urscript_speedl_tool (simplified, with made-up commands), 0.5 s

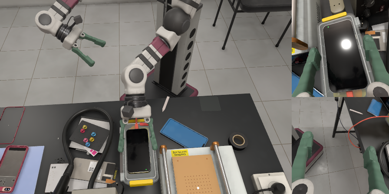R -190 626 698, 83 51 -22, -26 1 -97, 100. L -24 653 316, 5 65 -76, -100 0 -7, 85. Camera 755, 0 79 61, 100 0 0

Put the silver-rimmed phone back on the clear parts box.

right: speedl(in_tool([0.000, 0.000, 0.000, 0.00, 0.00, 0.00]), a=5)
right: rq_move(0)
left: speedl(in_tool([0.014, 0.000, -0.146, 0.00, 0.00, 0.00]), a=5)
left: rq_move(10)
